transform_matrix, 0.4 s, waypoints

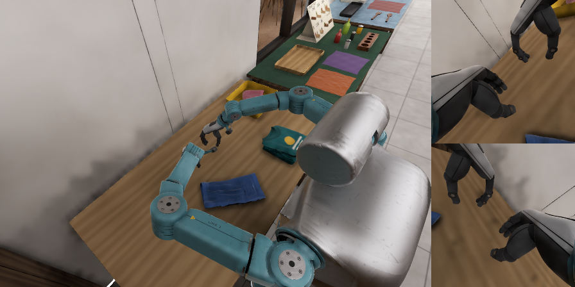R 630 -77 907, -7 12 -99, 89 46 -1, 42, tips 15 18 124, 21 75 125, 4 75 125. L 614 53 906, -3 -13 -99, -97 23 0, 41, tips 15 -19 124, 21 -75 126, 4 -76 126. Base. Camera 88 403 1719, 48 -45 -75, -74 -67 -7
right matrix: -0.451 0.890 -0.068 0.630 0.882 0.456 0.119 -0.077 0.137 -0.007 -0.991 0.907; gripper: 0.042; thumb: 0.015 0.018 0.124; index: 0.021 0.075 0.125; middle: 0.004 0.075 0.125
left matrix: -0.232 -0.972 -0.032 0.614 -0.964 0.234 -0.127 0.053 0.131 0.001 -0.991 0.906; gripper: 0.041; thumb: 0.015 -0.019 0.124; index: 0.021 -0.075 0.126; middle: 0.004 -0.076 0.126
base: 0.000 0.000 0.000

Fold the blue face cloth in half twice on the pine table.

right matrix: -0.451 0.890 -0.068 0.630 0.882 0.456 0.120 -0.077 0.137 -0.006 -0.991 0.908; index: 0.021 0.076 0.125
left matrix: -0.232 -0.972 -0.032 0.613 -0.964 0.234 -0.127 0.053 0.131 0.002 -0.991 0.906; gripper: 0.042; thumb: 0.015 -0.018 0.124
base: -0.016 -0.077 0.186
